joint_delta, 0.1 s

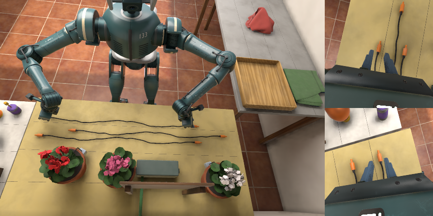R joints 57 62 -61 104 -129 112 -55, 434 -427 50, -3 -50 -86, -100 4 1, 30. L joints 108 49 -126 105 77 -90 145, 446 357 55, 0 50 -86, 100 0 0, 31. Torso joints 326. Base. Camera 833 79 966, -46 11 -88, 0 99 12

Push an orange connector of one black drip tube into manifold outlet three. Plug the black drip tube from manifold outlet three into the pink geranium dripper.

R483508493498490472496492 L482507501496482511495495 B500500500
